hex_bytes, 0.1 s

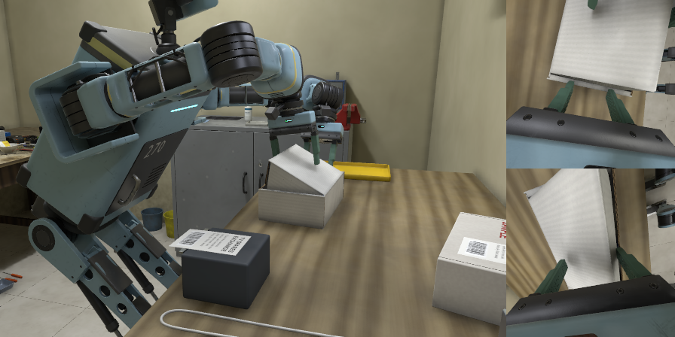R 112 232 1022, 15 99 -7, -92 17 37, 91. L 181 267 1124, -16 90 -41, -93 0 37, 60. Base. Camera 353, 0 24 97, 100 0 0

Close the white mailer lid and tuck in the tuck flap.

7FF85282A8047F77F520F80080080080080080073E800800800
